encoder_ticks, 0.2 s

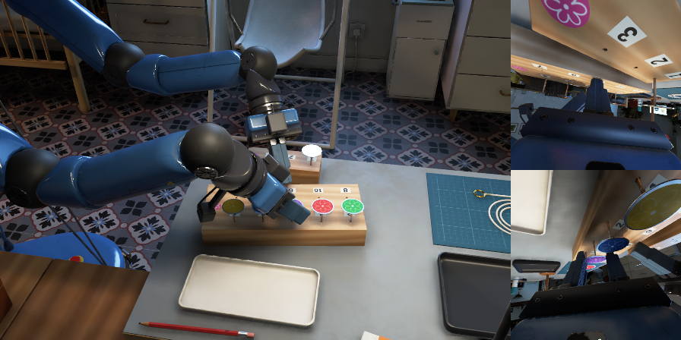R joints 3 48 68 26 -85 -39, 783 -154 74, 49 41 -77, -65 76 0, 37. L joints -12 49 57 37 -75 -51, 755 -63 58, 34 -67 -66, 89 45 0, 0. Torso joints 495. Camera 858 -796 664, -16 77 -62, 98 19 -2
2082,2592,2816,2346,1082,1609,37,1909,2609,2699,2470,1198,1472,0,495

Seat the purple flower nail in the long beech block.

2083,2595,2805,2344,1083,1606,51,1908,2612,2690,2468,1200,1470,0,495
